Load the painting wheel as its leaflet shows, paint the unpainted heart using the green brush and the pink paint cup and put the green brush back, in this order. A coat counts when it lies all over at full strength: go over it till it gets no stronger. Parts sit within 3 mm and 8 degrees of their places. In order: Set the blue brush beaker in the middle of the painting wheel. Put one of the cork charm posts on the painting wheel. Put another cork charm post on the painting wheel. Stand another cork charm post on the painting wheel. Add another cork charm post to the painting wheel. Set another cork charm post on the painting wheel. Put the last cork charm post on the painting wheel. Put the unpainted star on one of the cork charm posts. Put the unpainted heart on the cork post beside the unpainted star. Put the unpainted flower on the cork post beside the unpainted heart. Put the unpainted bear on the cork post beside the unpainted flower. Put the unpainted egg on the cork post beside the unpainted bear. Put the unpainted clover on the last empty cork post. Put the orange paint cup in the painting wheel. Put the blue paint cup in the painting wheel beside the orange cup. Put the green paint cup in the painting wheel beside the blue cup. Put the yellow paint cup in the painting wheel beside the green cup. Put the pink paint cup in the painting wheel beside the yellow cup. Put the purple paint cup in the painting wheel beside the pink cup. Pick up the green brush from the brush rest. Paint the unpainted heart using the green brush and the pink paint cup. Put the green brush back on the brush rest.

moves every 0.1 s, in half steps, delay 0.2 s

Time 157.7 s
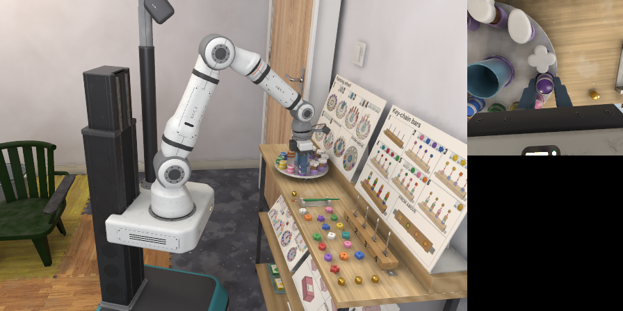C524 R568649561511599501513499401027e480539534

hold
R496502499
hold
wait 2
R496502499500500500510
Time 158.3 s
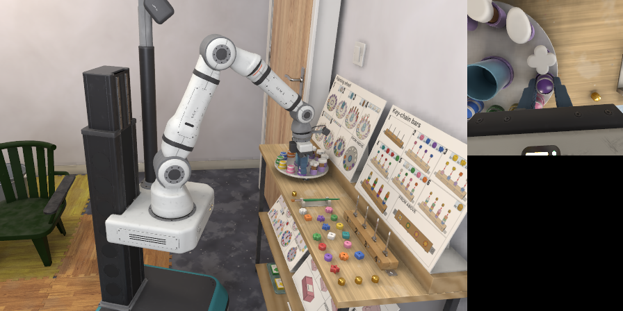C524 R569650561511599501513499401027e480539535

R496502499500500500509
hold
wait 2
R498488498
R498474498
